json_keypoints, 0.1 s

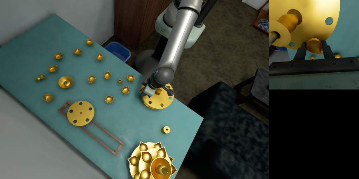R 638 147 112, 1 -16 -99, 99 16 -2, 41. Camera 968 186 808, -39 -12 -91, -58 80 15
{"arm": {"points": [637.0, 165.6, 230.1, 607.5, 141.7, 112.3, 667.9, 151.5, 111.0]}}

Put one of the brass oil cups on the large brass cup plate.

{"arm": {"points": [636.9, 165.6, 226.1, 612.4, 142.5, 108.2, 662.9, 150.7, 107.2]}}
